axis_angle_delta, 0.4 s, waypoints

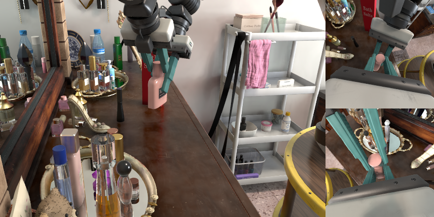R 549 -311 1038, 35 46 -82, 79 -61 0, 25. L 553 -305 1097, -28 -53 -80, -88 47 0, 28. Camera 689 438 1305, -18 -90 -40, -98 19 1

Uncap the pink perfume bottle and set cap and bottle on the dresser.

right position: 0.0 0.0 0.1; rotation: 0.75 0.37 -0.55 0.1; gripper: 0.0
left position: -0.1 0.0 1.7; rotation: -0.74 0.44 -0.52 0.1; gripper: 0.0
